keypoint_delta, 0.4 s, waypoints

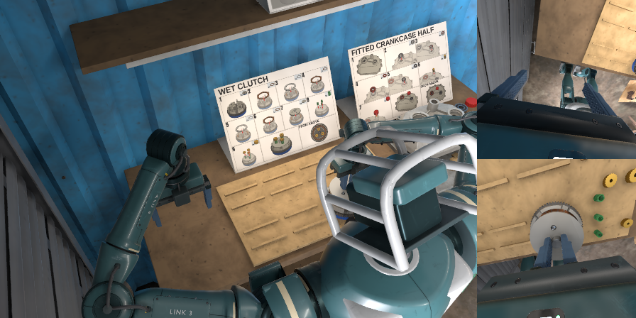R 271 1014 837, 1 100 0, 92 -1 38, 19. L -171 789 587, 1 100 1, 92 -1 39, 110. Base. Camera 1126, -4 73 69, 100 6 0

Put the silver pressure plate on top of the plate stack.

R500509500517499508482499493 L500500500
